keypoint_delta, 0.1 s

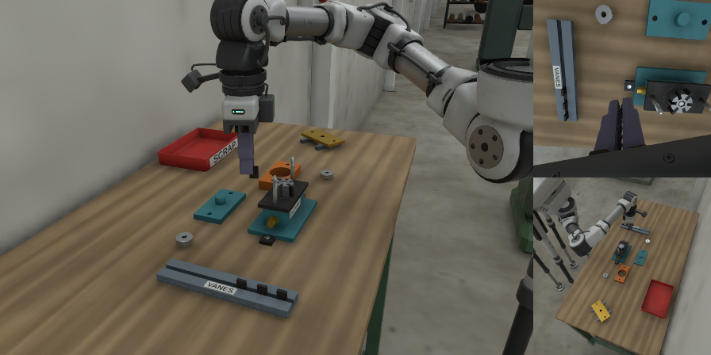R -37 281 632, 0 100 0, 9 0 100, 4. Base. Camera 1316, -1 43 90, 100 2 0

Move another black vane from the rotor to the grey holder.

R479508447497500505503500495 B500500500
